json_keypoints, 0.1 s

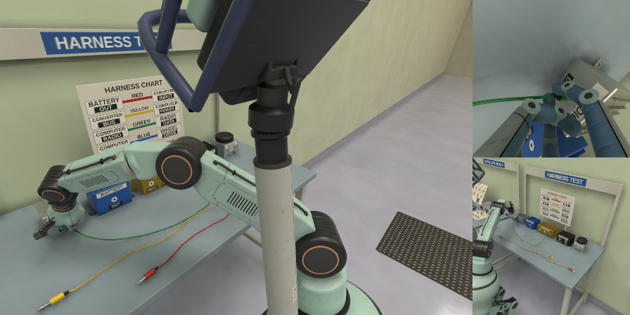R 613 394 46, 46 1 -89, 89 0 46, 16, tips 0 28 102, 10 4 147, -8 1 145. Base. Camera -201 460 638, 61 -64 -46, -71 -70 2
{"arm": {"points": [557.4, 392.7, 152.1, 596.8, 394.0, 37.4, 628.4, 394.0, 53.8], "thumb": [0.0, 27.9, 102.1], "index": [10.2, 4.0, 146.8], "middle": [-8.3, 1.4, 144.9]}, "base": [0.0, 0.0, 0.000]}

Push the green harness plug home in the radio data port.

{"arm": {"points": [555.8, 392.9, 153.4, 589.2, 394.2, 35.5, 633.2, 394.3, 58.4], "thumb": [0.0, 28.0, 102.1], "index": [19.1, 10.0, 146.3], "middle": [-17.1, 8.0, 143.7]}, "base": [-0.1, 0.0, 0.000]}
